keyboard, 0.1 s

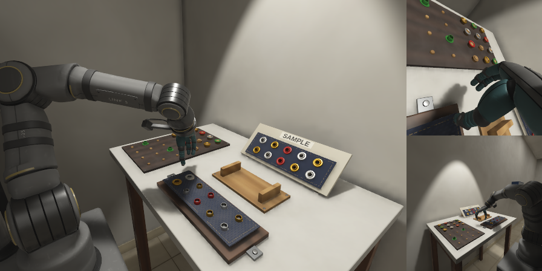R -49 305 586, 1 100 0, 25 0 97, 53, tips 13 6 104, 18 72 105, 3 72 105. Base. Camera 359, 0 38 93, 100 0 0

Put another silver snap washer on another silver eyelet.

> a4 w22
